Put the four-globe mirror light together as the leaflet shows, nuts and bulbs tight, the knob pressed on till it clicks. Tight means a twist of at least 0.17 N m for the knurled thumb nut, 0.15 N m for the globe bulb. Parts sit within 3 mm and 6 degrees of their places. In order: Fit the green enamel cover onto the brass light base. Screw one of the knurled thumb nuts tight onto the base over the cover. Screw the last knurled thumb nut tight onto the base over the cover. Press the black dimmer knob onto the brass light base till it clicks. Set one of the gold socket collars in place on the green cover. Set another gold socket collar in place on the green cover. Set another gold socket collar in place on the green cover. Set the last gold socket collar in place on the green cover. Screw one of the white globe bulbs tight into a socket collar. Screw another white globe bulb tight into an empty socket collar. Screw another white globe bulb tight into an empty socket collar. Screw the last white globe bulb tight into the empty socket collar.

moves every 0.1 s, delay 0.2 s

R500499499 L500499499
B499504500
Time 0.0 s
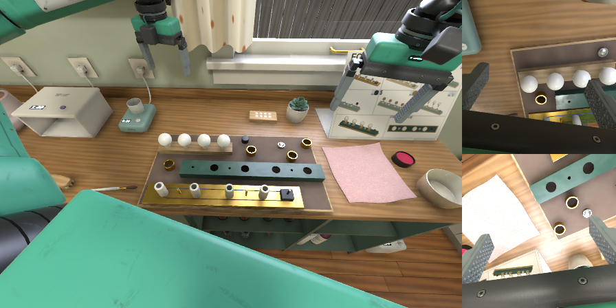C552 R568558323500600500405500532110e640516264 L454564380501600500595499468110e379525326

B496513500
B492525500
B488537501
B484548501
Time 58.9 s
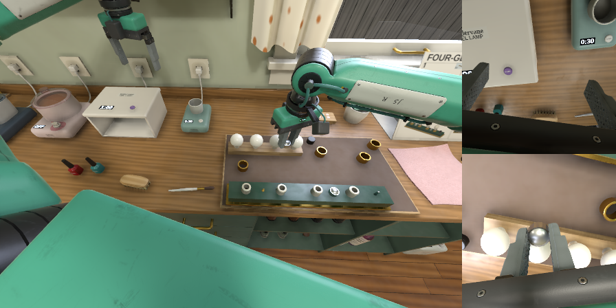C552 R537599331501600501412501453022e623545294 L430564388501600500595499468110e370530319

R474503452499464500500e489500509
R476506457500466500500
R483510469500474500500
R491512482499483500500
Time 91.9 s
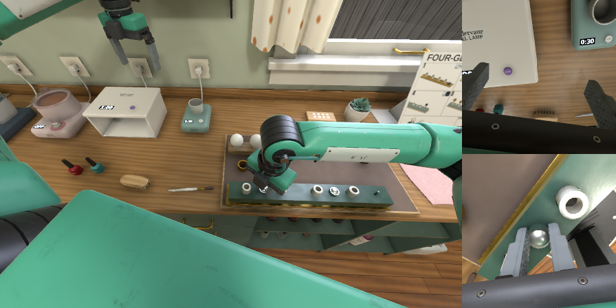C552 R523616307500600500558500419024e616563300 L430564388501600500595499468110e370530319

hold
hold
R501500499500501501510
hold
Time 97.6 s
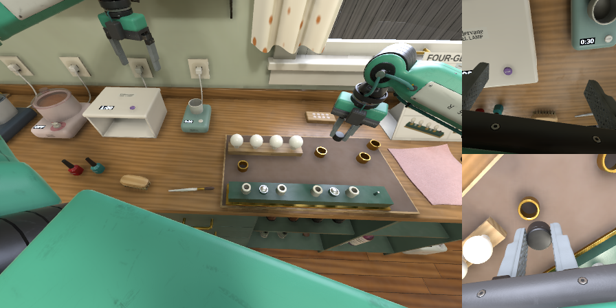C552 R587599337499600501587501451026e648556266 L430564388501600500595499468110e370531319

R524501446499493500500e522499447
R524502447499493500500e518500447
R523503450500493500500
R518504461500494500500
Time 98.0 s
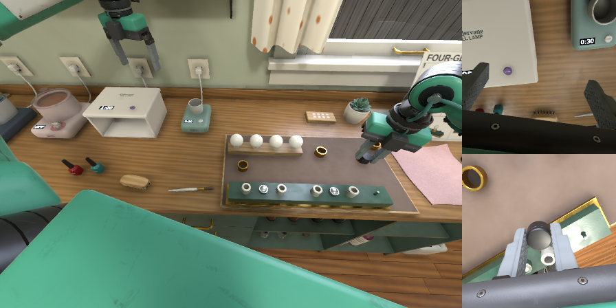C552 R596599318500600501591500459026e658556244 L430564388501600500595499468110e370531319

R511505475499496500500
R505504488499498500500
hold
hold
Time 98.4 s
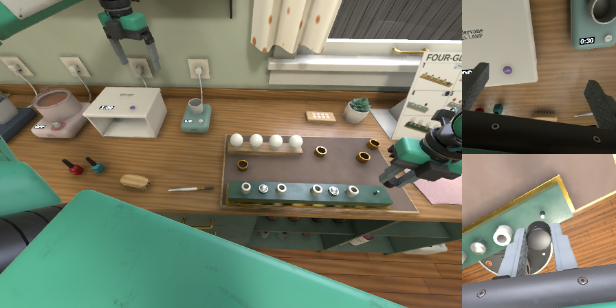C552 R603601305500600500594500466026e660557231 L430564388501600500595499468110e370530320

hold
R501505501
R501512503
R501519502
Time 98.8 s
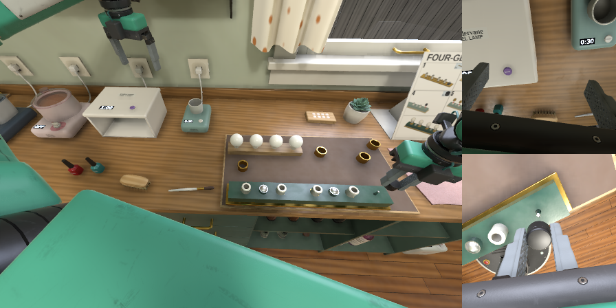C552 R603602305500600500594500466026e661557231 L430564388501600500595499468110e370530319

R501522501
R500519499
R500513499
R500510499
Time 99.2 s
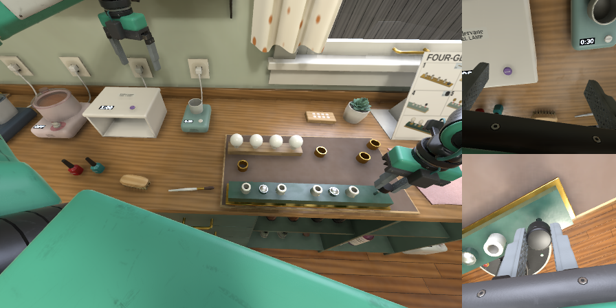C552 R603610305500600500594500466026e660560231 L430564388501600500595499468110e370530319

R500510499
R500509499
R500507499
R500508499
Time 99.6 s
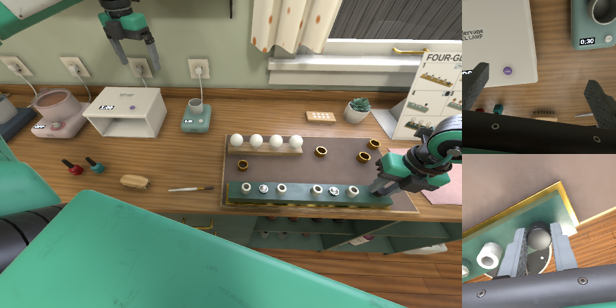C552 R603614305500600500594500466026e660561231 L430564388501600500595499468110e370530319

R500510499
R500510499
hold
hold
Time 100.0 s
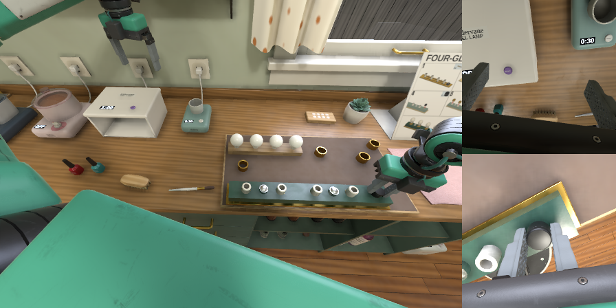C552 R604615306500600501594500466027e661562231 L430564388501600500595499468110e370531320

hold
R500506499
R500503499
R500500499
R500498499
R500497499
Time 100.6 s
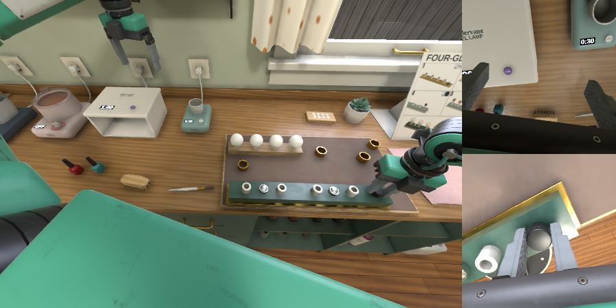C552 R603615306500600501594500466026e660561231 L430564388501600500595499468110e370530320

hold
hold
R500497499500500500512
hold
hold
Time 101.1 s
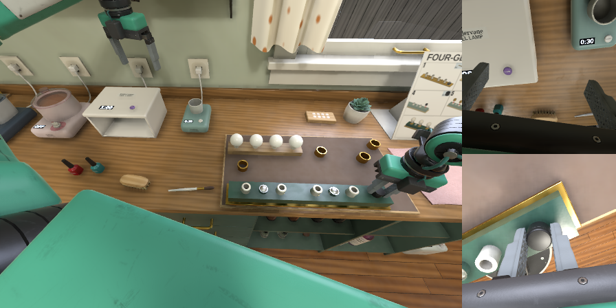C552 R603615305500600500594500466026e660561230 L430564388501600500595499468110e370530319

hold
R501494500500497500500
R502483502500494500500e499492505
R505476508500489500500
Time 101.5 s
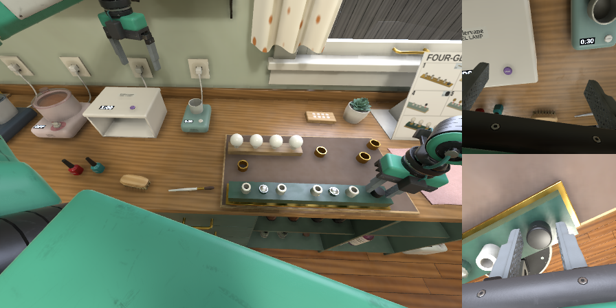C552 R603613305500600500594500467038e660561231 L430564388501600500595499468110e370530319

R509475516500485500500
R516481527500480500512
R522488539500477500500
R526494547500475500500
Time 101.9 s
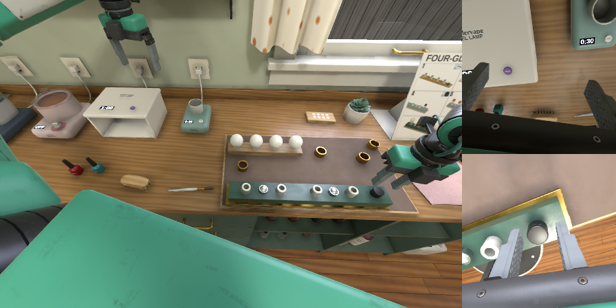C552 R607604313500600500599500488044e660558235 L430564388501600500595499468110e370531319

R528497549500475500500e492498532
R528499549501475499500e490497534
R528499549501475499500
R527501548501475499500
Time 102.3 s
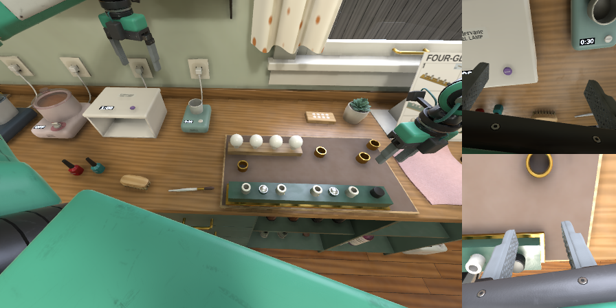C552 R617603330499600499598501519050e656557247 L430564388501600500595500468110e370531319

R526504546501476500500
R523512540501479499500
R518521530501483499500
R511527519501488499500
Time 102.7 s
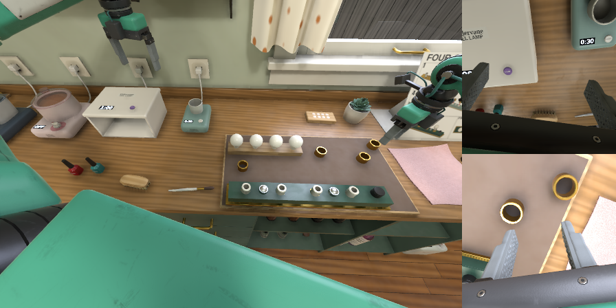C552 R628604350499600499586501552050e651558261 L430564388501600500595499468110e370530319

R506528509501493499500
R502521502501496500500
R500510499
hold
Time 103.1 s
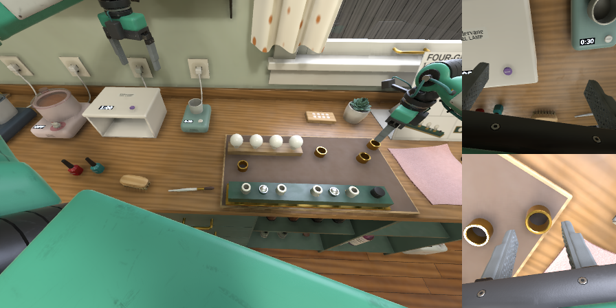C552 R632615357500600500577500564050e649562264 L430564388501600500595499468110e370530319

hold
hold
hold
R500505498
R500510496500501499500
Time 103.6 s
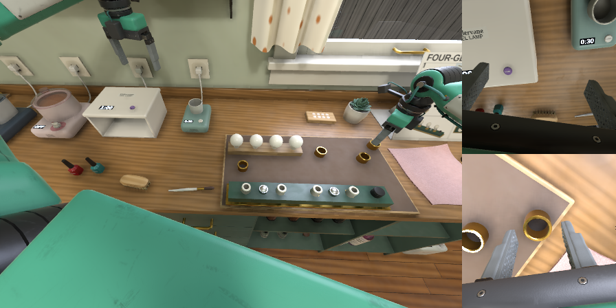C552 R632616357500600500576500565050e649562264 L430564388501600500595499468110e370530319

R500515496
R500516498500500500500
R500513499
R500507499
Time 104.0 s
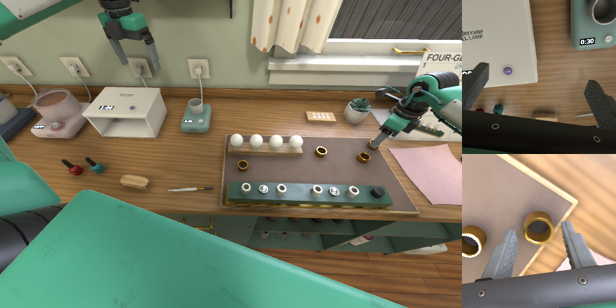C552 R632621356500600500577500564050e649564264 L430564388501600500595499468110e370530319

hold
hold
R500499499500500500460
R500499500500500500460
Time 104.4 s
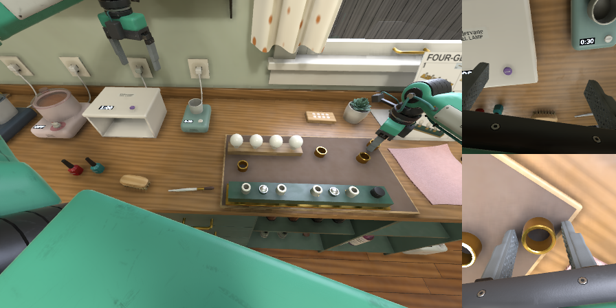C552 R632624356500600500576500565050e649565264 L430564388501600500595499468110e370530319

R500499500500500500460
R500499499500500500490
R500499499500500500490
R500499499501500500490
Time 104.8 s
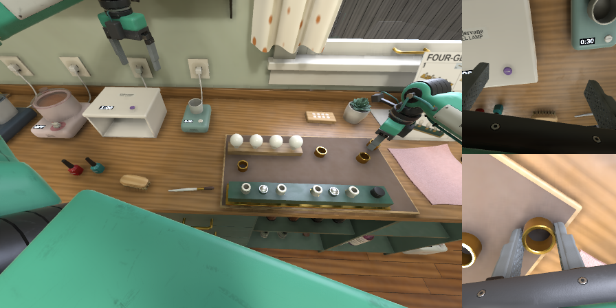C552 R632624357500600499576500565035e649565264 L430564388501600500595499468110e370530319

hold
R500499498500500500500
hold
hold
hold
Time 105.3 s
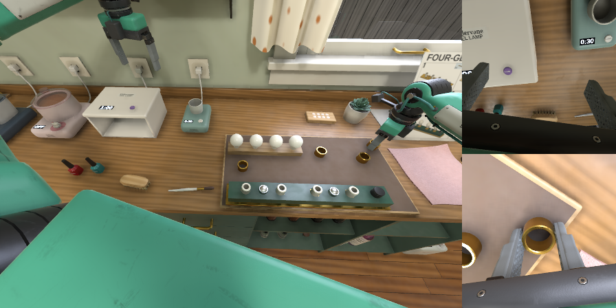C552 R632624356500600500576500565035e649565264 L430564388501600500595499468110e370530319

R500487499
R499474498
R497460495
R493454491
R487454484e504480494
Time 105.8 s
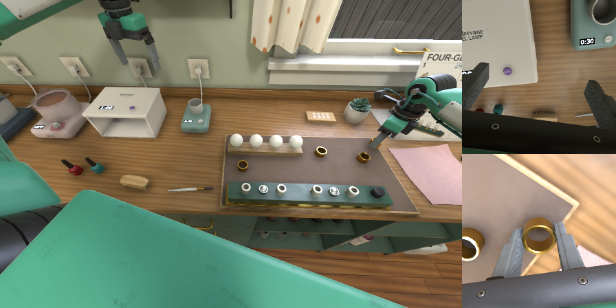C552 R631617356500600500576500565035e649562263 L430564388501600500595499468110e369530319

R481461477
R474472468
R469482462
R466491459
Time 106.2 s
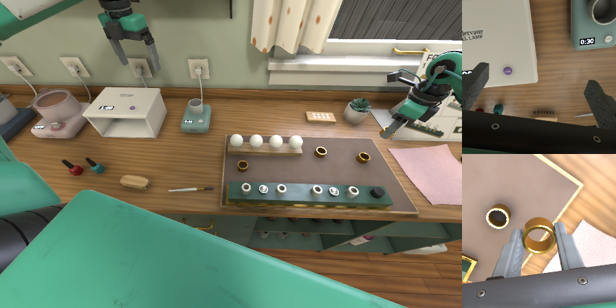C552 R625600349500600500576500564035e652556258 L430564388501600500595499468110e370531319

R464497458
R463500457
R463501457
R463501457e504498488 Le502499501
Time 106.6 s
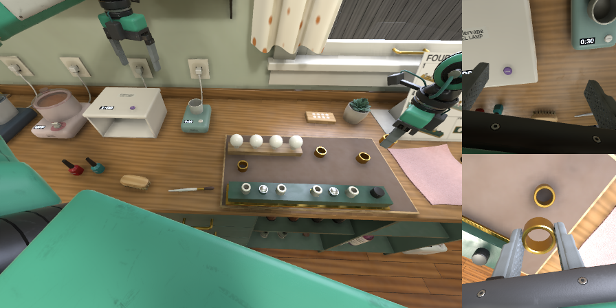C552 R611597333500600500576499565035e656556250 L430564388501600500595499468110e370531319

R464501457
R465501458
R467503461
R474505470
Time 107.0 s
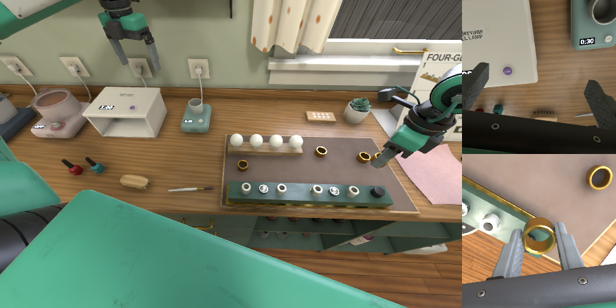C552 R595596313500600500576499565035e657555245 L430564388501600500595499468110e370530319

R483506480
R492504490
R498501496500500500500
R500500499
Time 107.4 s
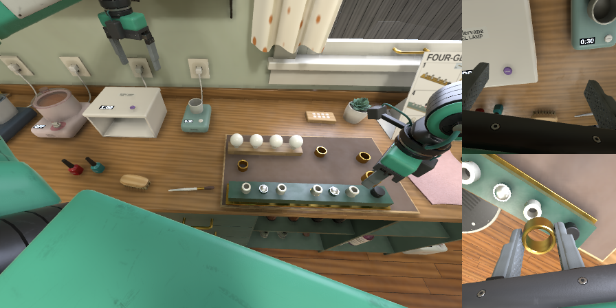C552 R587598305500600500576500565035e658556244 L430564388501600500595499468110e370530319

hold
hold
R497504501
R495509503
R496516503
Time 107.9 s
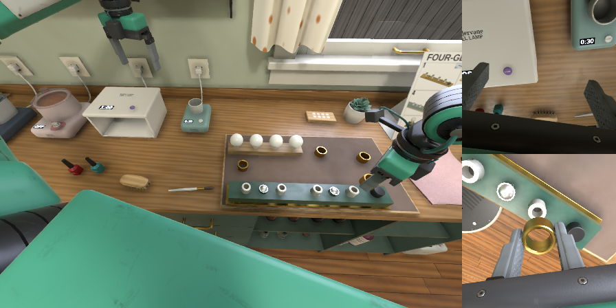C552 R587599305500600500576500565035e657556245 L430564388501600500595499468110e370530319

R499521501
R500519499
R501515498
R500512499
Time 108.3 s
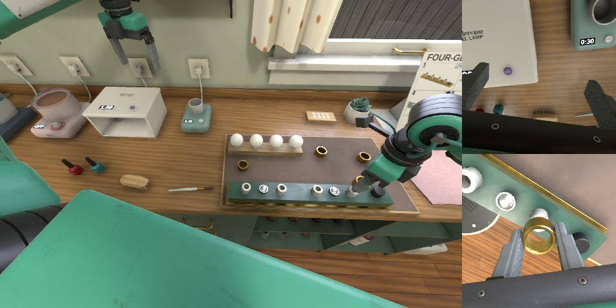C552 R585607306500600500576500565035e657559246 L430564388501600500595499468110e370530319

R500511499e500502500
R500513499
R500513499
R500509499
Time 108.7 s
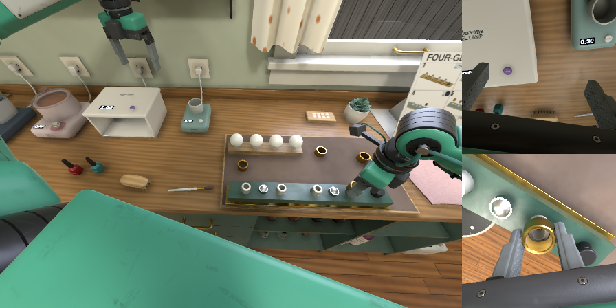C552 R586613306500600500576500565035e657561245 L430564388501600500595499468110e370530319

hold
hold
R500501499500500500510
hold
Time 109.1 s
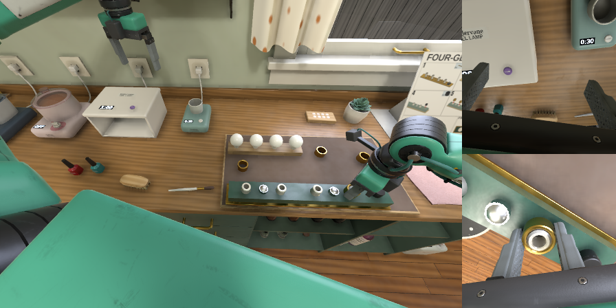C552 R586615306500600500576500565035e657562245 L430564388501600500595499468110e370530319

R500500499
hold
R500493499
R500483499
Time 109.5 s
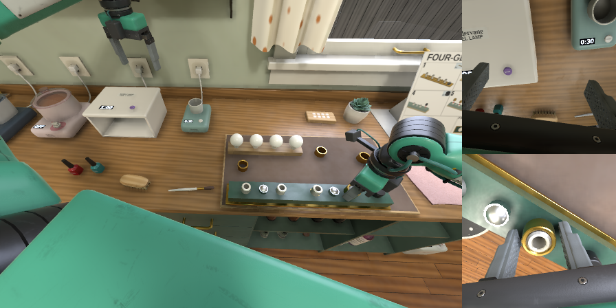C552 R585615306500600500576500565045e657562245 L430564388501600500595499468110e370530319

R501476500
R502474501
R507480507500500500505
R514488516
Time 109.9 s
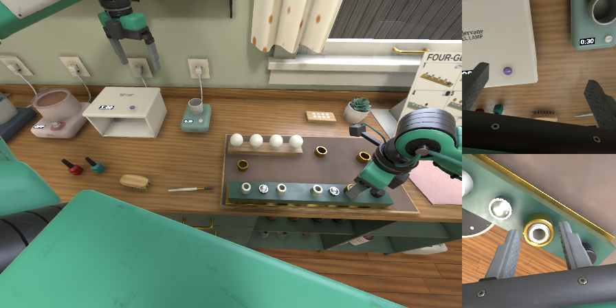C552 R586607306500600500576500565045e657559246 L430564388501600500595499468110e370530319

R522495525
R529498533
R533499538e497498509
R534499540e496498512
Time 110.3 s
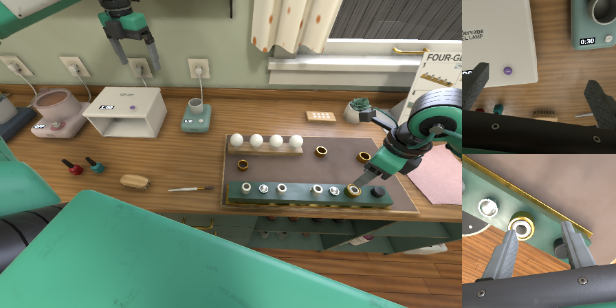C552 R592604314500600500576500565050e657558247 L430564388501600500595499468110e370530319

R534498540e496498513
R534499539e494500516
R530500535e494499516
R523503527
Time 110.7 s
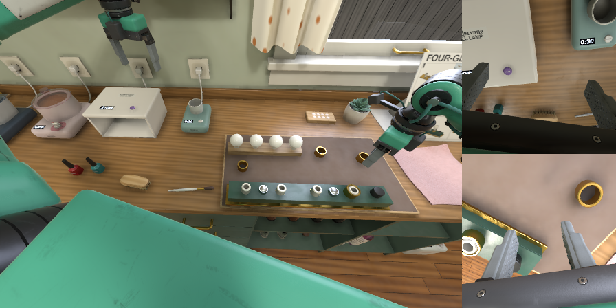C552 R606604331500600499576501565050e655557252 L430564388501600500595499468110e370530319

R515509517
R507519508
R503525502
R501525500
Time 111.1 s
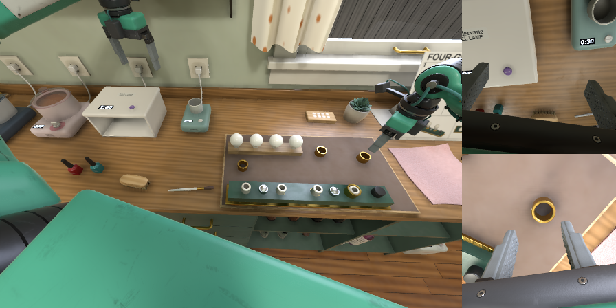C552 R615608341500600499576500565050e653558256 L430564388501600500595499468110e370530319

R501518499
R500509499
hold
hold
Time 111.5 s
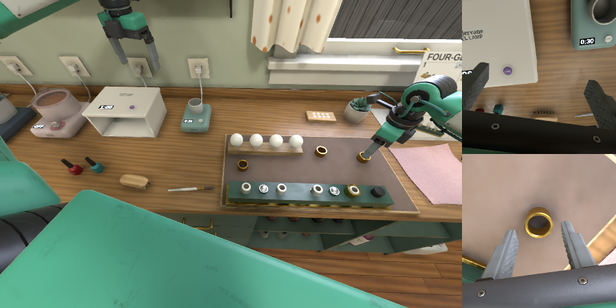C552 R615616342500600500576500565050e653562256 L430564388501600500595499468110e370530319

hold
R500504499
R500509498
R500515498
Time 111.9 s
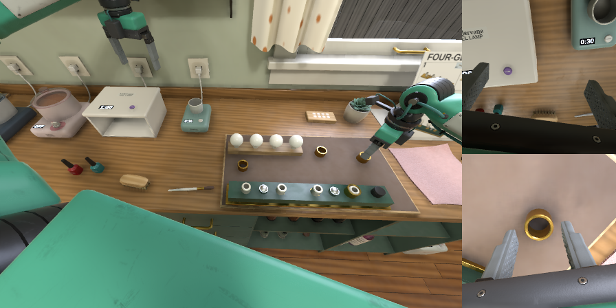C552 R615617342500600500576500565050e653562256 L430564388501600500595499468110e370530319

R500516499
R500512499
R500506499
hold
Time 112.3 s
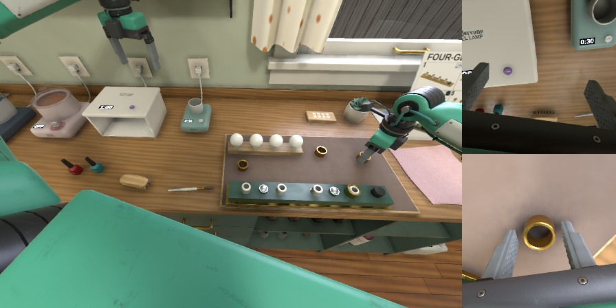C552 R615623341500600500576500565050e653564256 L430564388501600500595499468110e370530319

hold
R500499499500500501460
R500499499500500501460
R501499499500500500460
R501499499501500500490
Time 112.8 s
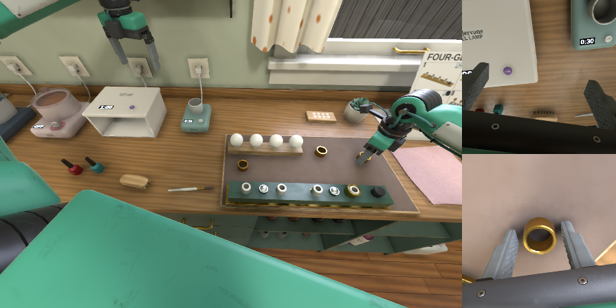C552 R615623341500600500576501565035e653565255 L430564388501600500595499468110e370530319

R500499499501500500490
R500499499500500500490
hold
hold
